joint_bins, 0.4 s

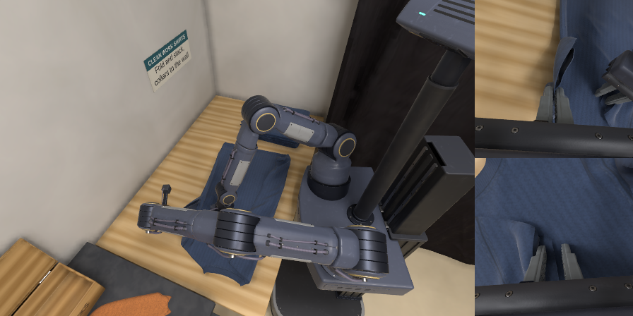R joints -28 65 -12 97 1 14 -27, 476 21 19, 14 21 -97, 75 -67 -4, 22. L joints -4 69 7 51 6 67 -93, 618 16 135, -12 -52 -85, -99 14 6, 3. Torso joints 580. Base. Camera 328 483 980, 9 -67 -74, -100 -9 -5

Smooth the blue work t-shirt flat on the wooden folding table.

128 129 128 127 128 128 128 44 128 128 128 128 128 128 128 0 128 128 128 128
